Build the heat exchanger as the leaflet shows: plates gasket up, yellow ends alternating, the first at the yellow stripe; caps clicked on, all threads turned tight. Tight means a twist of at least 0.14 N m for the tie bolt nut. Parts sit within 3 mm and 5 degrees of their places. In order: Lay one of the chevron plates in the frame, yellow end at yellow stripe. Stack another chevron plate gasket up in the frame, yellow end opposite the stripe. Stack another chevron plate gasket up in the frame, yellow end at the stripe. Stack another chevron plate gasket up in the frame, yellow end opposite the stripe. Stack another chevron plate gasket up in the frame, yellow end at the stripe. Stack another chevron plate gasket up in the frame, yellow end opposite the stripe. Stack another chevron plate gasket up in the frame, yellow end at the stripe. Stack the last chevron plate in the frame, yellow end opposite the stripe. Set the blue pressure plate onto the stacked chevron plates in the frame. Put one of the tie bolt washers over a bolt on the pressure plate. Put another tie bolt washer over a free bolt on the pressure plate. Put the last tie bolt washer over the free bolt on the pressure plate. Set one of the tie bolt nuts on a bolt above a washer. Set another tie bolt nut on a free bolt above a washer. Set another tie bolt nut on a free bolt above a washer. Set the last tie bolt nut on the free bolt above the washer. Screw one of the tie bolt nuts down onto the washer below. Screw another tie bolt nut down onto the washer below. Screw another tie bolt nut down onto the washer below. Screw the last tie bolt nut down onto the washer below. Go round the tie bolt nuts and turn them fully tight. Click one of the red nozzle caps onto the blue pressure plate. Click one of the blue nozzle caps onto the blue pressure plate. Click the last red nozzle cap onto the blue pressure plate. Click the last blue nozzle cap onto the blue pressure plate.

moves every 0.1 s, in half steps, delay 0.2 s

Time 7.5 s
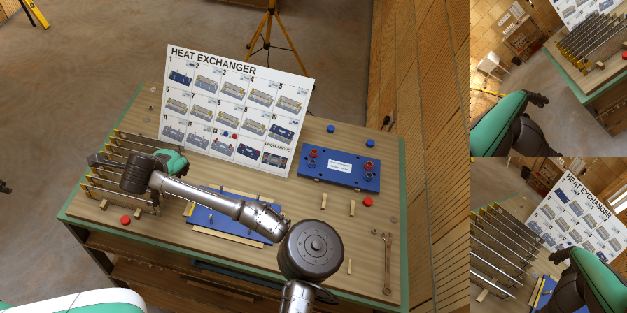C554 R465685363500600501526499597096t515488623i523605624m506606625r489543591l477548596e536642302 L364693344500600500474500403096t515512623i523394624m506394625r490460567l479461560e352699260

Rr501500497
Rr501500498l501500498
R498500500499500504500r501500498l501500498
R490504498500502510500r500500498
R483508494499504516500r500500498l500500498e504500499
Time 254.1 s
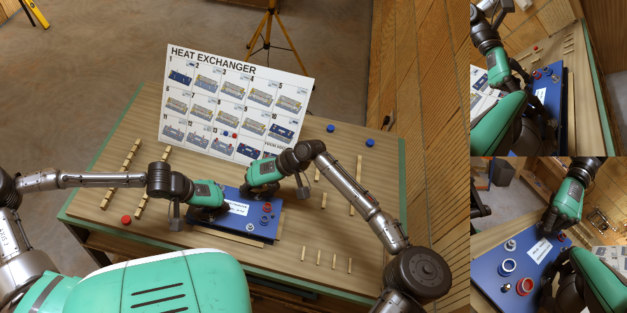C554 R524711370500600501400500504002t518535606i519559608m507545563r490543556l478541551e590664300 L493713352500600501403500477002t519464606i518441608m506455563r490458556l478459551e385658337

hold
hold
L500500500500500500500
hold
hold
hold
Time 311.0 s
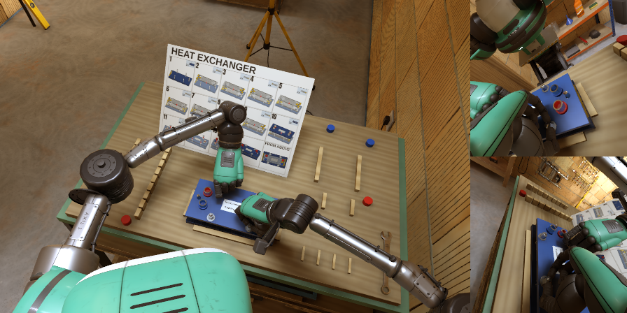C554 R519711347500600501427500568001t518536606i518559608m507545563r490542556l478542551e603661279 L500712373500600500507500600004t519467607i518441609m506455563r490458556l478458551e437665352

L500498502500390498500t498498500i501504499m500501512r500502510l501503508
L499498504500390498500t498494499i501506499l501503508e392492481
L501496504498398498500t498494499i500503499
L501496504498436498500t499496500i500499499
Lt499500500i500502499
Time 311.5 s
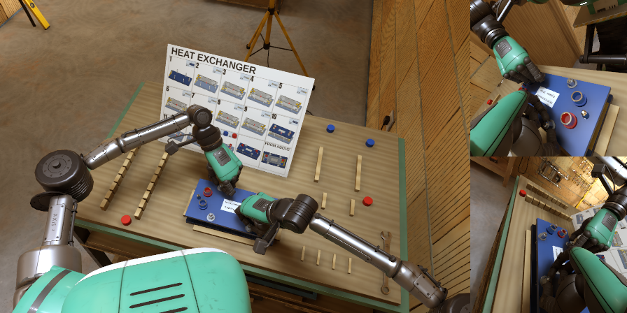C554 R519711347500600501427500568001t518536606i518559609m507545563r490542556l478542551e603661279 L500712374499600501421499562003t518466607i518440609m506457573r490460565l479461559e409664350

L500500502500498498500t501495496i502510495m500500498r500499499l500500499
Lt501488492i503517491m500500497r500500497l501500497
L500498500500504500500t502482488i504521486m500500497
L498498500500508500500t502483489m500500497r500500497l501499497
L498498500500516500500t502482489i504521486m500500497r500500497l501499497
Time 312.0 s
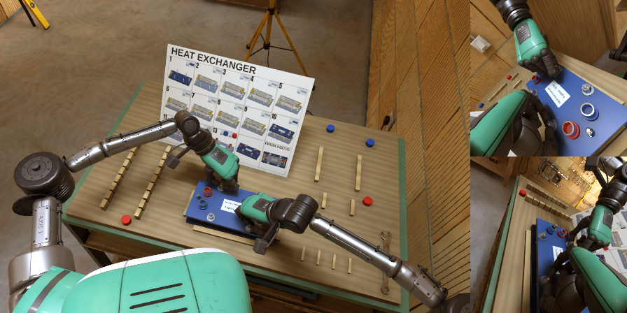C554 R519711347500600501427500568001t518536606i518559609m507545563r490542556l478542551e603661279 L501712374500600500412500547001t518465606i519441608m506457572r490460564l479461558e407664349

L498498498500526500500m500500497
L498500498500530500500m500500497r500500497l500500498
L498500498500530500500m500500497l500500498e525498507
L498500498500520500500m500500497r500499497l500500498
hold
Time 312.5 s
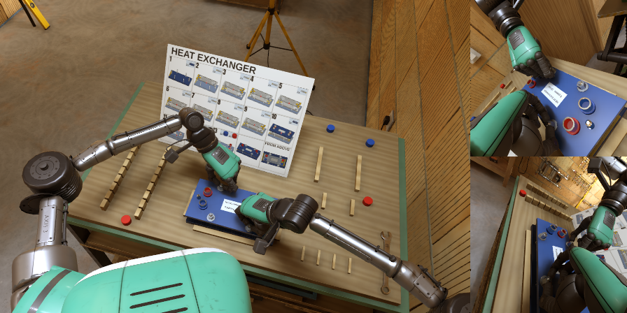C554 R519711347500600501427500568001t518536606i518559608m507545563r490542556l478542551e603661279 L501712374500600500422500562001t520464606i518441609m506456568r490460560l479460554e412665351

Li505521485m500500497r500499498l500499499
hold
R500500498500502500500
R500500498500514500500 Lt499482488m500499499r500499499l500499499
R500500498500524500500
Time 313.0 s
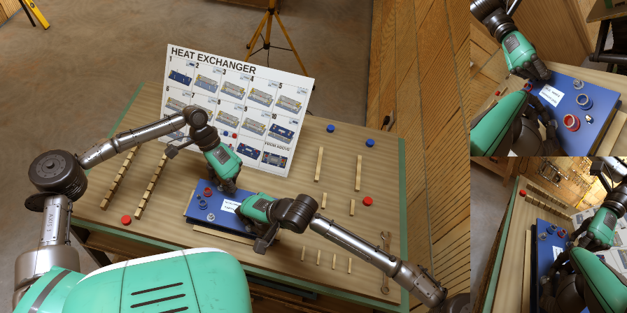C554 R519711347500600501427500568001t518536606i518559608m507545563r490542556l478542551e603661279 L501712374500600500425500567001t520465606i518441609m506456564r490459557l479459552e412665351

R500500498500530500500
R500500498500530500500 Lm500499500r499499499
R500500498500518500500
hold
R500500498500502498500
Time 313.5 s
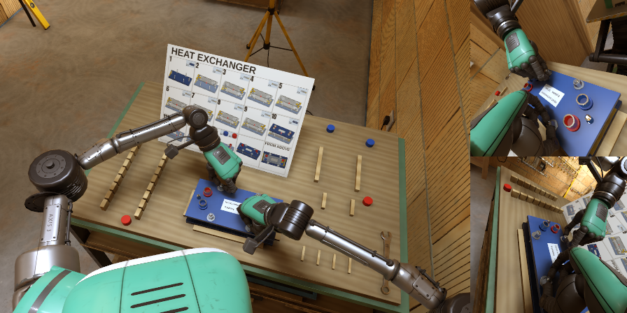C554 R519711346500600501443500582001t518536606i518559609m507545563r490542556l478542551e603661279 L501712374500600500425500567002t520465606i518441609m506455563r490458556l478458551e412665351

hold
R500500500500500500500
hold
hold
R500500498500518500500
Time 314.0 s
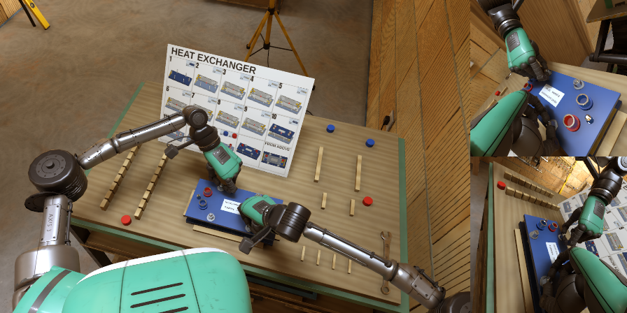C554 R519711346500600501444500583001t518536606i518559609m507545563r490542556l478542551e603661279 L501712374500600500425500567002t520465606i518441609m506455563r490458556l478458551e412665351

R501500496500536500500e494490509
R501500496500544500500
R503500497500546498500 Li505522484r500499500
R503500497500546498500
R503500497500542500500
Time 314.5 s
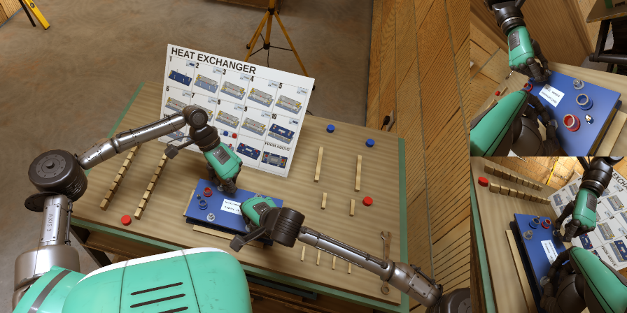C554 R518711346500600501462499592001t516536606i518559609m507545563r490542556l478542551e602659281 L501712374500600500425500567002t520465606i518441609m506455563r490458556l478458551e412665351

R500500498500528500500
R500500498
hold
hold
R500500498500498500500t502509495i502489493
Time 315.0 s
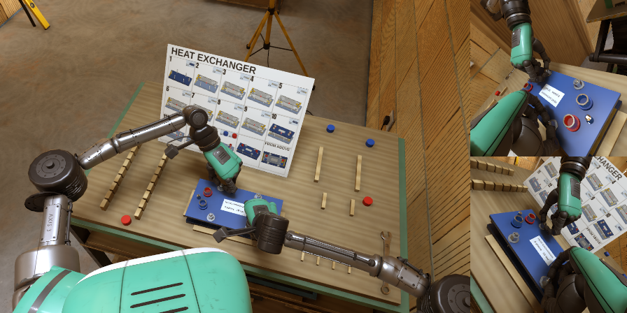C554 R519711346500600501489499599002t515535606i518559609m507545563r490542556l478542551e600658286 L501712374500600500425500567002t520465606i518441609m506455563r490457556l478458551e412665351

R500500498500492500500t499500500i500499500 Lt498482489
R500500498500486500500t500499500i500501500
R500500498500478500500t503503499i501496498m499498511r500498510l501497508
R498500498500450502500t504511495i503488493m500498509r500498508l501498507e515504468
R496500499500422502500t504518490i504481488m500500504r500500503l501499503
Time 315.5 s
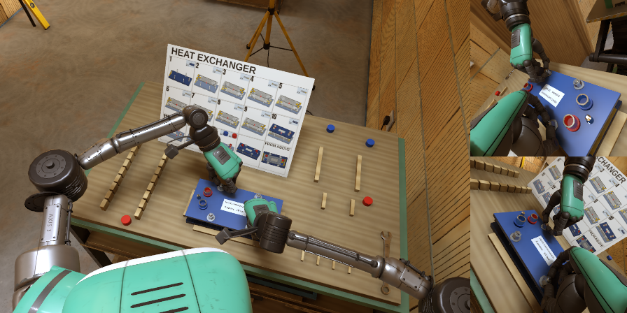C554 R519711346501600501480500598002t516535606i518560609m507544565r490541558l478541552e601659284 L501712374500600500425500567002t520465606i518441609m506455563r490457556l478458551e412665351

R496498499500438502500t503519488i504479486m500500497r500500497l501501498
R497498497t502518489r500500497
Rm500500497r500500497l500500498
R498498498500502500500m500500497l500500498
R498498498500504500500m500500497r500501497l500500498
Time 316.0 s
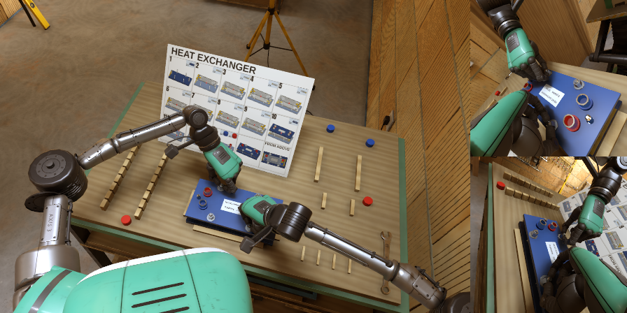C554 R519711346500600500445500583000t517537606i518560609m506543568r490540561l479540555e603660279 L501712374500600500425500567002t519465606i518441609m506455563r490457556l478458551e412665351

R498498498500506500500
R498498498500514500500i505479485m500501498r500501498l500501498
R498498498500524498500
R498498498500530498500
R500498498502530500500m500501499r500501499l500501499
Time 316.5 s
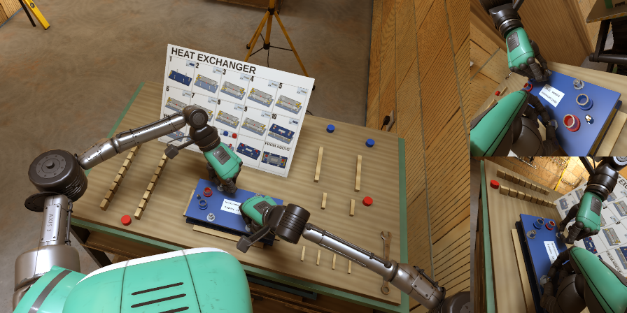C554 R519711346500600500452500588000t516537606i518560609m506544564r490541557l478541552e603660279 L501712374500600500425500567002t519465606i518441609m506455563r490457556l478458551e412665351

R500498498502522500500i505479486e494490507
Rt504517489r500501499
Rt504518488i505479485
hold
hold
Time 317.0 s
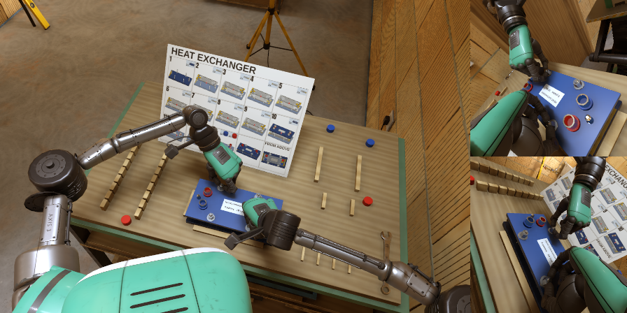C554 R519711346500600501468499595001t515536606i518560609m506545563r490543556l478542551e602659281 L501712374500600500425500566002t519465606i518441609m506455563r490457556l478458551e412665351

R500500500500508500500 Lt498482489i505522483
R500500500500514500500
R500500500500512500500
hold
hold
R500502500500498498500t504517490i504482488
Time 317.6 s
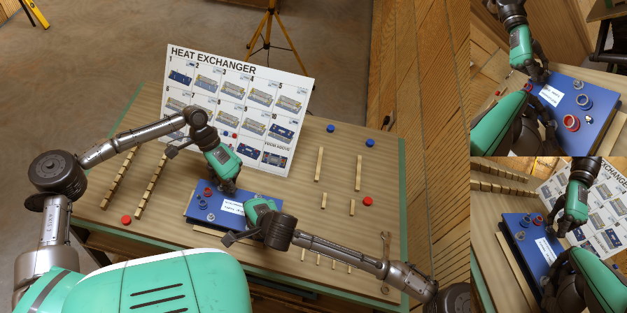C554 R519711346500600501474499597001t515536606i518559609m506545563r490543556l478542551e601658282 L501712374500600500425500566002t519465607i518441609m506455563r490457556l478458551e412665351

R500502500500492500500t502507497i502492496
R500502500500486500500t500499500i500500501
R500502500500480500500t503502499i501495498m500499511r500498510l501497509
R496502499498462500500t503510495i502488493m500499509r500498508l501498507
R496500499500450500500t504518489i504481487m500499504r500499503l501499503
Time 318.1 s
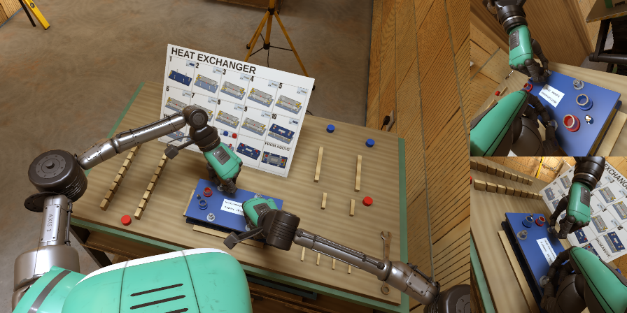C554 R519711346500600501465499594002t516535606i518559609m506544565r490542558l478541552e602659281 L501712374500600500425500566002t519465607i518441609m506455563r490457556l478458551e412665351

R497500497500464502500t503520488i504480486m500500497r500500497l501501498
hold
R497500497500500500500m500500497r500500497l500500498
R497500497500504500500m500500497l500500498
R497500497500506500500m500500497r500501497l500500498
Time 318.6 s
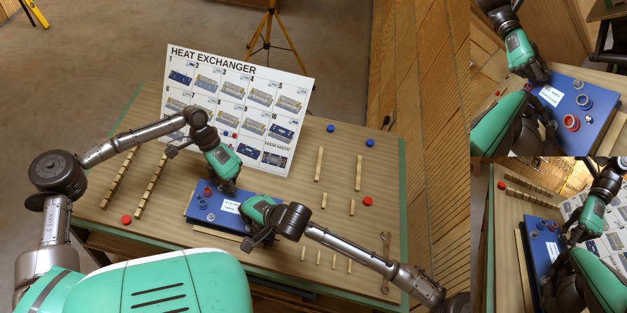C554 R519711347500600501445499583000t517536606i518559609m506544567r490541560l479540555e603660279 L501712374500600500425500567002t519465607i518441609m506455563r490457556l478458551e412665351

R497500497500510500500
R497500497500526498500m500501498l500501498
R497500497500538498500r499501498e492490517
R497498497500530500500
hold
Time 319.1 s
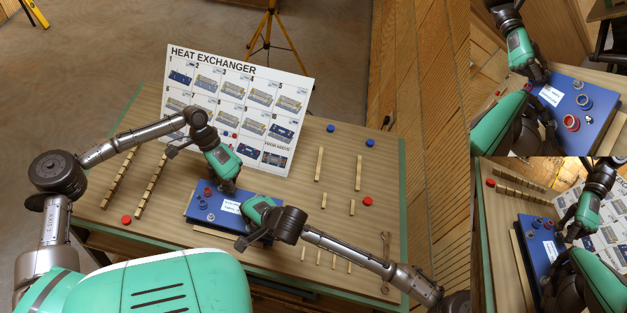C554 R519711346500600501459499591001t516536606i518559609m506544564r490542557l478541552e602659281 L501712374500600500425500567002t519465607i518441609m506455563r490457556l478458551e412665351

hold
hold
R500500500500498500500t502510495i502488494
R500500500500494500500t500499500i500499500
R502500500500488498500i500501500
R500500500500482498500t500498500i500502500 Lt498483489i505522482
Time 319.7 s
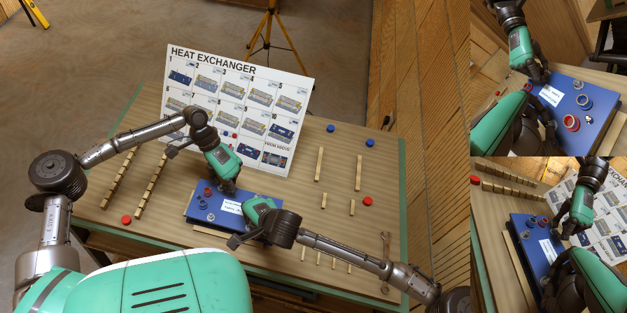C554 R519711346500600501463499593001t515536606i518559609m506545563r490542556l478541551e602659281 L501712374500600500425500567002t519465607i518441609m506455563r490457556l478458551e412665351

R500500500500476500500t500498501i500503500
R500500500500474500500t500497500i500503500
R498500500500482500500t501495500i500505499m500499504r500500503l500500502
R496500499m500500506r500499504l500499503
Rt502498500i500502499m500500506r500498508l501497504
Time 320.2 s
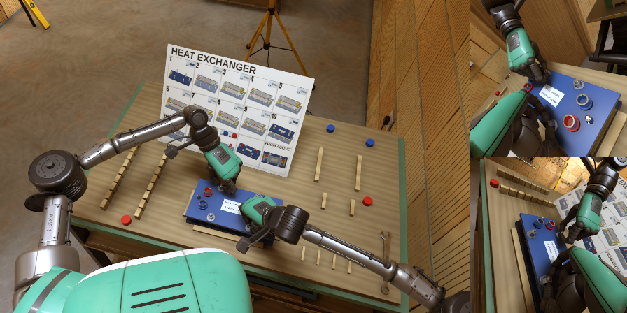C554 R519711346500600501446499584006t515532606i518563609m506545563r490542556l478541551e603660279 L501712374500600500425500567002t518465606i518441609m506455563r490457556l478458551e412665351

Rm500500506r500499506l501499505
Rm500499505
Rr500500502l500501503
Rt501503500i500497500m500500502r500500502l500500502
Rt500505500i500495500
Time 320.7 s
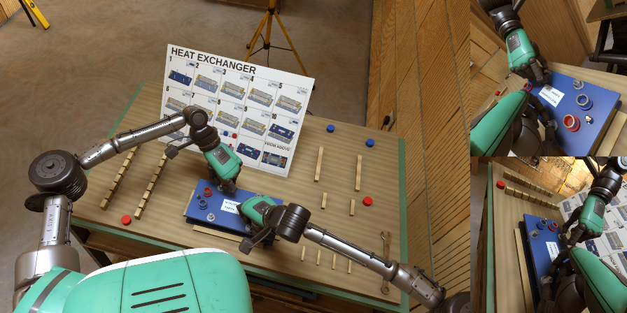C554 R519711346500600501445499584010t517529606i518566608m506544572r490540564l479539557e603660279 L501712374500600500425500567002t518465606i518441609m506455563r490457556l478458551e412665351

Ri500495500
Ri500495500
Rt500501500i500495500
Ri500499499
Rt501500499i501497498m500500499r500500499
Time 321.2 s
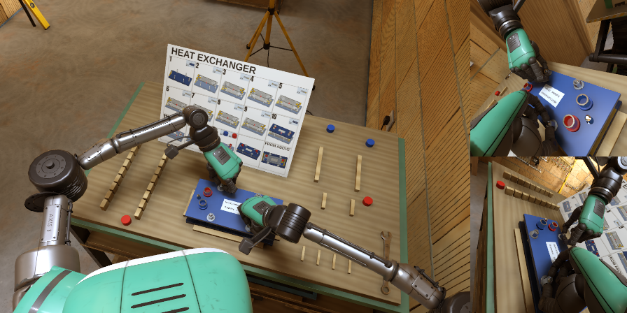C554 R519711346500600501445499584003t517534606i518560608m506544574r490540566l478539559e603660279 L501712374500600500425500567002t518465606i518441609m506455563r490457556l478458551e412665351

Rt501504497i501494496m500500497r500500497l501500498
Rt501507496i502491495
Rm500500497r500500497l501501497
Rt501507497i502490496m500500497r500500497
Rm500500497l501500498
Ri501490495m500500497r500500497l500500498
Rm500500497l500500498
hold
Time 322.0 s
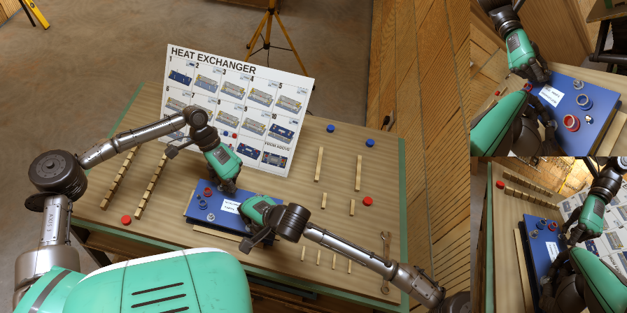C554 R519711347500600501445499584001t518535606i519558608m507544569r490540562l479540556e603660279 L501712374500600500425500567002t518465606i518441609m506455563r490457556l478458551e412665351

Rm500500497r500501497l500501498
hold
hold
Rm500501498r500501498l500501498
hold
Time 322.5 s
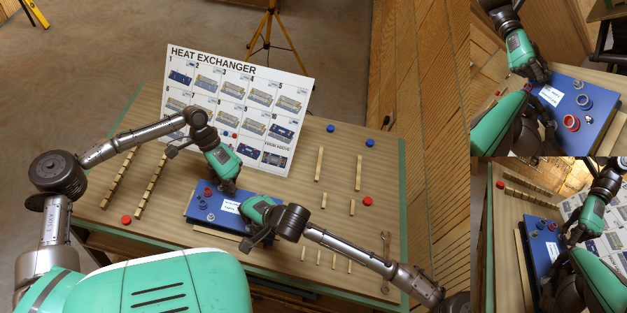C554 R519711347500600501445499584002t518535606i518558608m507544563r490542556l478542551e603660279 L501712374500600500425500567002t518465606i518441609m506455563r490457556l478458551e412665351

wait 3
Rt501505497i501496497m500500501r500500501l500500501
Rt500498500i500504500m500500502r500499502l500499502
Rt499498500i501505500m500500503r500499503
Rt496498500i505503500m500500503l501499502
Rt491500500i508499500r500500502
Rt489502500i509496500m500500502r500500502l501500501
Rt492503500i505496500l500500501
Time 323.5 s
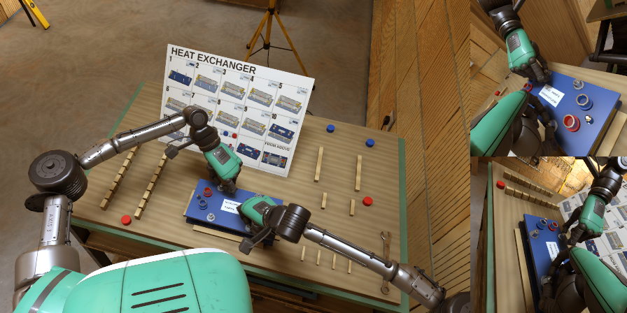C554 R519711346500600501445499584006t517533605i520562608m507545566r490541559l478541553e603660279 L501712374500600500425500567002t518465606i518441609m506455563r490457556l478458551e412665351

Rt499506499i500494499m500500502l500500501
Rt506509498i495490497r500500501l500500501
Rt509511496i494488495
Rt508507498i494490495r500500501
Rl500500501
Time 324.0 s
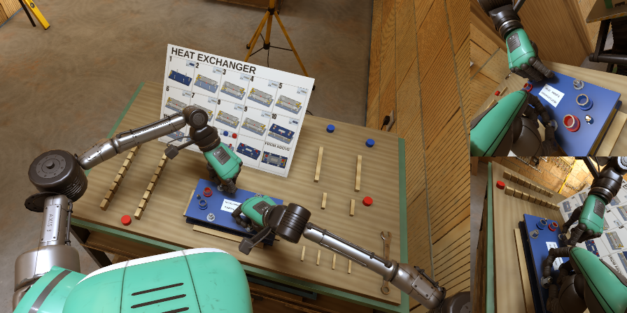C554 R518711346500600501445499584000t509539605i527556608m507545569r490541561l478541555e603660279 L501712374500600500425500567002t517465606i518441609m506455563r490457556l478458551e412665351

hold
Rt509507496i496491494m500500501
Rt510507496
hold
hold
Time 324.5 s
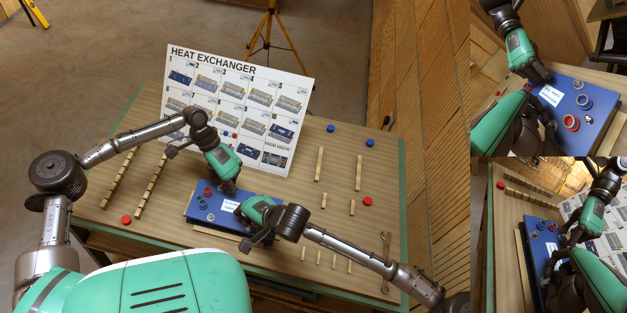C554 R518711347500600501445499584000t509538606i524557610m507545569r490541562l478541556e603660279 L501712374500600500425500567002t517465606i518441609m506455563r490457556l478458551e412665351

hold
Rr500500501
Rt505508495
Rt501502498i501496497
Rt498497499i504501498
Rt498496500i504502499
Rt501496500i500503499
Rt505497500i495504500
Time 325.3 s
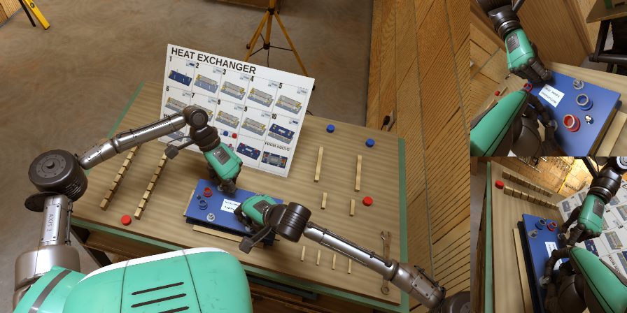C554 R519711347500600501445499584000t510537605i526558608m507545570r490541562l478541556e603660279 L501712374500600500425500567002t517465606i518441609m506455563r490457556l478458551e412665351

Rt507498500i492503500
Rt501500500i499500500
Rt500499501i500501500m500500501
Rt502497501i498502500m500499504r500500502l501499503
Rt504497501i495502500m500499505
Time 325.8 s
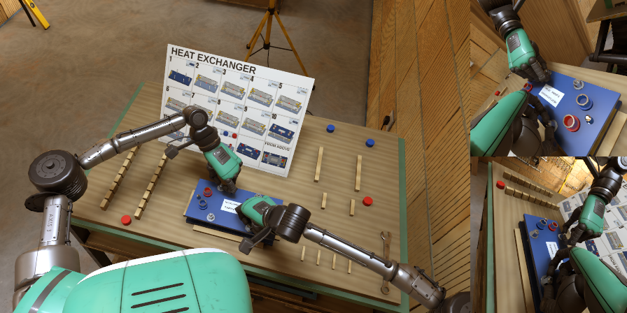C554 R519711346500600501445499584005t514533605i522562608m507545570r490541562l478541556e603660279 L501712374500600500425500567002t517465606i518441609m506455563r490457556l478458551e412665351

R498498500500498500500r500500502l501499503
R498496500500496500500r500500502
R498496500500494500500t500503500i500496500
Rt500505500i500495500
Ri501495500
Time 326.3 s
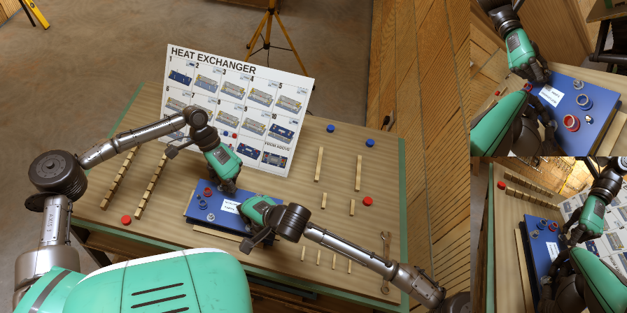C554 R519711346500600501444500583008t518530606i518564608m507544575r490541565l479539559e603660279 L501712374500600500425500567002t517465606i518441609m506455563r490457556l478458551e412665351

R500498498500502500500i501495500
Rt500501498i501496497m500500499
R498498500500506500500t501509494i502489493m500500497r500500498l500500498
R498500500500512500500t502516490i503483488r500500497
R498498498500530500500t502517490i503482488m500500497l500500497e494490509
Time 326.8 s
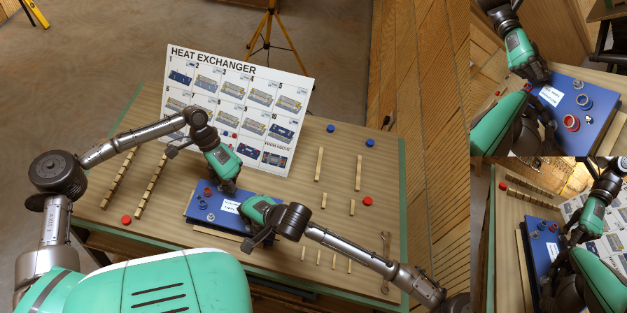C554 R519711346500600501444499583002t518535606i519559608m507544574r490541566l479539559e603660279 L501712374500600500425500567002t517465606i518441609m506455563r490457556l478458551e412665351

R498498498500542500500t503518489i504480487m500500497r500500497
R498498498500532500500t503518489m500500497r500500497l501500498
R500498498m500500497l501501498
Rm500500497r500500497l500501498
hold
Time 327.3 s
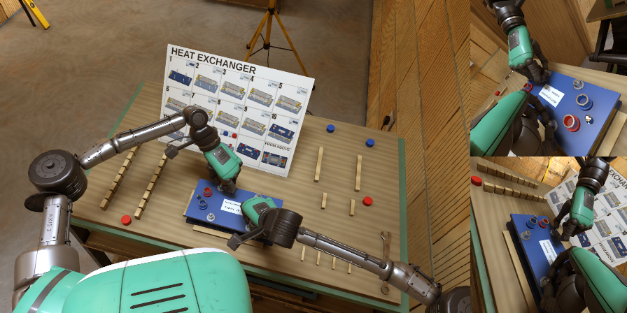C554 R518711346500600501465499594001t516535606i518559609m507544569r490541561l479539556e602659281 L501712374500600500425500567002t517465606i518441609m506455563r490457556l478458551e412665351

R500500498500502500500t505519488m500500497r499501497l500500498
R500500498500508500500
R500500498500514500500m500500497r500501498l500501498
R500500498500512500500
hold
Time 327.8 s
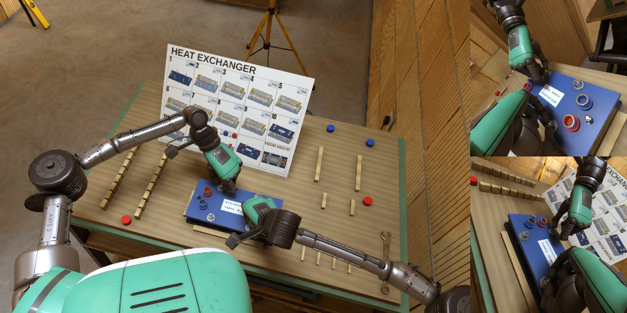C554 R518711346500600501468499595001t516535606i518559609m507544565r490541558l479540553e602659282 L501712374500600500425500567002t517465606i518441609m506455563r490457556l478458551e412665351

Rm500501499r499501499l500501499
hold
Rt504514492i503485491r500501499 Lt500488494i504517489
Rt501504498i501495498m500499500r501500500l500499500 Lt500496498i501506497
Rt500499500i500501500r501499501l500499501 L496498499t500501500i500499500
Rt499498500 Lt500502500
R500498498t500497501i499502500 L498496500t500503501i500498500
R500490500500498498500t500497501i499503500 L498490498t500503500i500498499
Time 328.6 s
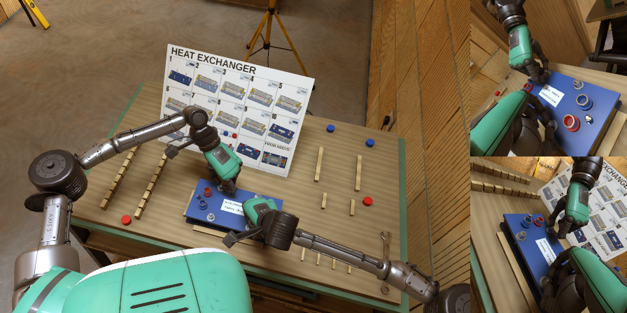C554 R519711346499600501472499596002t515535606i518560609m507544563r491542557l478541552e602659282 L501712374500600500426500567003t517465606i518440609m506455563r490457556l478458551e412665351

R502482502500494498500t500495500i499506499m500500503r500500502l501500501 L497482495500494500500t500505500i500495499m500501502r500501502l500501501
R509470508500476500500t501497500m500500506r500498503 L483468486500476500500t500503500i499495499m500501506r500503503l500501504
R517464514500456502500i500502499m500499507r499499505l501497503 L471460473500456500500t500502500i500497499m500502507r500503504l500501503
R524466521500436502500t502500500m500500506l501498504 L464462460500436500500m500501507r500501506l501501505
R529474527500424500500m500500505r500499503l500499503 L462472449500424500500i500501500m500500505e397472447
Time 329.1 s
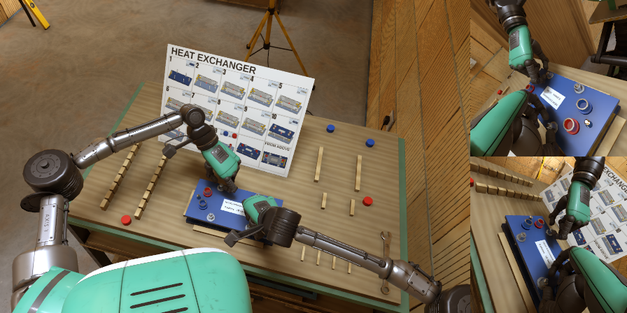C554 R520706347500600500461500592010t516529607i517566608m507543567r491540559l479541553e603658279 L498707372499600500418500558010t517471607i517434608m506456567r490459559l478459553e404662348

R528482531500416500500t501500500m500501504r500500502l500500502 L473490443500418500500m500500504r500501503l500500503e411472446
R524488532500414502500r500500502l500500502 L493506439498418500500r500500502l500500502e438476456
R519496535500412502500r500500502e476532554 L507516438498422500500r500500502e465478472
R510500541502404502500r500500502l500500502e459532579 L514520444498432500500e488478487
R499508545502398502500l500500502e438526599 L514526456498446500500l501500501
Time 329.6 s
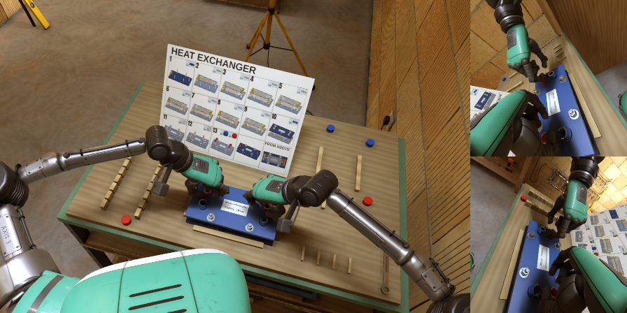C554 R527701355500600500410500544010t517529607i518565608m507544574r490540564l479539557e601662284 L491704358499600501400499492010t517471607i517435608m506457574r490460564l478460558e385656337

R487514550502396500500r500501501e415516611 L509524477500470500500r500500501
R481520549500400500500e399508607 L503520495l501501501
R481522541500416500500e404496584 L498520500
R485522530500440500500e425494556 L498518500
R495518515502470498500 L500508498
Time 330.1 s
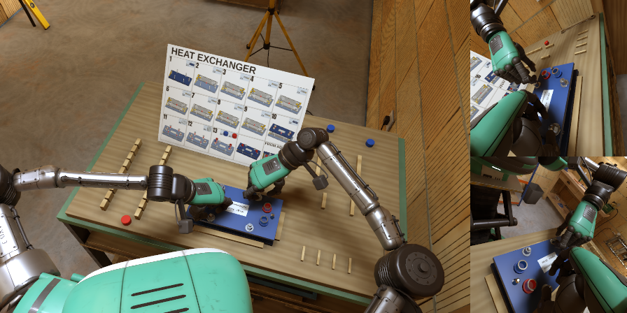C554 R525704366499600499409498458010t517529607i518565608m507544574r490540566l479539560e580666309 L494710351499600500408499461010t517471607i517435608m506457574r490460566l479461559e386654337

R501520504502490498500 L502504498
R504518499
R500516498
R500510500 L498500500
R500506502
